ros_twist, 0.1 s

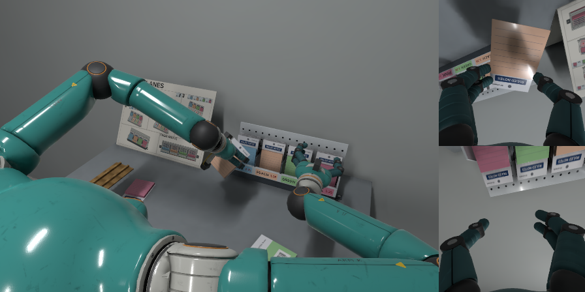R 583 -323 214, 100 0 -7, 0 99 13, 78, tips 0 -48 145, 12 47 147, -12 47 147. L 556 -68 166, 74 -2 -67, 30 91 30, 69, tips 0 45 145, 12 -42 147, -12 -41 147. Base. Camera -161 -363 690, 76 36 -54, 43 -90 -1

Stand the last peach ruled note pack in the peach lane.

right_twist: {linear: {x: 0.000, y: 0.000, z: 0.000}, angular: {x: 0.00, y: 0.00, z: 0.00}}
right_gripper: {position: 0.078}
right_thumb: {thumb_x: 0.000, thumb_y: 0.000, thumb_z: 0.000}
right_index: {index_x: 0.000, index_y: 0.000, index_z: 0.000}
right_middle: {middle_x: 0.000, middle_y: 0.000, middle_z: 0.000}
left_twist: {linear: {x: 0.178, y: -0.174, z: 0.081}, angular: {x: -0.93, y: -0.98, z: 0.55}}
left_gripper: {position: 0.054}
left_thumb: {thumb_x: 0.000, thumb_y: 0.000, thumb_z: 0.000}
left_index: {index_x: 0.000, index_y: 0.000, index_z: 0.000}
left_middle: {middle_x: 0.000, middle_y: 0.000, middle_z: 0.000}
cmd_vel: {linear: {x: 0.000, y: 0.000}, angular: {z: 0.00}}
